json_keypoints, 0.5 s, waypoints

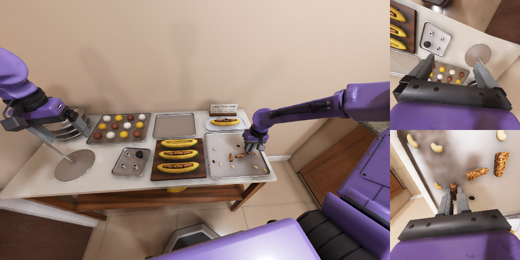R 434 -366 31, 0 0 -100, 22 98 0, 14. L 480 320 265, 0 0 -100, 0 100 0, 94. Base. Camera 127 -17 591, 65 -15 -74, -22 -98 0
{"right": {"points": [434.4, -366.5, 150.7, 430.4, -383.2, 30.7, 438.0, -349.8, 30.7]}, "left": {"points": [479.8, 320.1, 385.3, 479.8, 377.0, 265.3, 479.7, 263.0, 265.4]}, "base": [0.0, 0.0, 0.000]}

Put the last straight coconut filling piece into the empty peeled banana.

{"right": {"points": [438.2, -354.5, 187.9, 433.7, -370.4, 67.9, 442.8, -338.5, 67.9]}, "left": {"points": [479.8, 320.0, 385.2, 479.8, 377.0, 265.2, 479.8, 263.0, 265.2]}, "base": [-0.1, 0.0, 0.000]}
